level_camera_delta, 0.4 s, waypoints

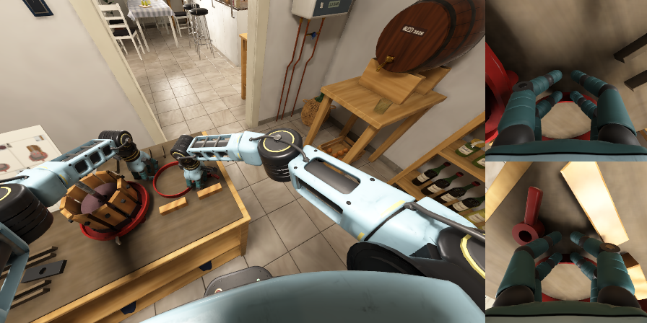R -181 593 357, -1 100 7, -17 7 -98, 12, tips 19 -14 131, 19 14 131, -19 14 131, -19 -14 131. L -400 593 394, 4 100 7, 17 -8 98, 12, tips 19 14 131, 19 -14 131, -19 -14 131, -19 14 131. Base. Camera 1462, 0 79 62, 100 0 0

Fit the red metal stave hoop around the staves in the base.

R496421501500500501499t500500500i500500500r500500500 L506421500500500499501t500500500i500500500m500500501r500500501 B500500500
